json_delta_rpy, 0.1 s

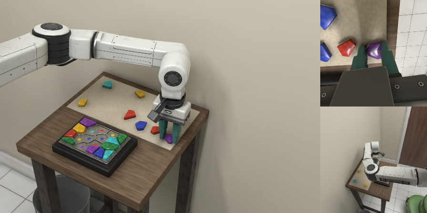R 633 -447 20, 0 0 -100, -30 -96 0, 28. Base. Camera -245 -476 836, 78 5 -63, 10 -99 4

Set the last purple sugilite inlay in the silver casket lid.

{"arm": {"position": {"x": -0.4, "y": 0.5, "z": -0.5}, "grip": 0.21}}
